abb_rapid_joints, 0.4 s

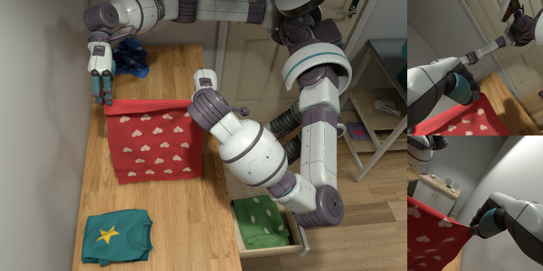R joints 122 1 -67 57 114 -58 -35, 806 335 1270, 2 42 -91, 5 91 42, 0, tips 20 48 154, 30 64 155, 6 62 154. L joints 72 75 -9 112 141 -84 -42, 503 327 1271, 3 -42 -91, -5 91 -42, 0, tips 20 -47 153, 30 -63 154, 6 -62 155. Torso joints 424. Base. Camera 595 1064 2019, -9 -61 -79, -100 7 5
T_ROB_R: MoveAbsJ [122.2,0.8,-67.4,57.1,113.5,-58.0,-34.9], vmax, fine, tool0;
T_ROB_R: g_MoveTo 0.0;
T_ROB_R: Set_thumb [20.3,47.8,154.3];
T_ROB_R: Set_index [29.7,64.4,155.2];
T_ROB_R: Set_middle [5.7,61.6,153.7];
T_ROB_L: MoveAbsJ [72.5,75.3,-9.4,112.3,140.7,-83.6,-42.4], vmax, fine, tool0;
T_ROB_L: g_MoveTo 0.0;
T_ROB_L: Set_thumb [20.4,-47.1,152.8];
T_ROB_L: Set_index [29.8,-62.7,154.2];
T_ROB_L: Set_middle [5.8,-62.0,154.7];
Set_torso [424.0];
Set_base [0.0,0.0,0.0];

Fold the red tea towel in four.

T_ROB_R: MoveAbsJ [122.0,1.1,-67.4,57.5,113.5,-57.9,-35.0], vmax, fine, tool0;
T_ROB_R: Set_thumb [26.1,87.7,135.8];
T_ROB_R: Set_index [28.1,39.2,143.0];
T_ROB_R: Set_middle [6.7,51.0,147.8];
T_ROB_L: MoveAbsJ [72.7,75.0,-9.7,112.5,140.5,-83.6,-42.1], vmax, fine, tool0;
T_ROB_L: g_MoveTo 0.3;
T_ROB_L: Set_thumb [25.9,-81.1,137.7];
T_ROB_L: Set_index [28.5,-40.9,143.5];
T_ROB_L: Set_middle [6.9,-49.8,148.3];
Set_base [0.1,-0.1,0.0];
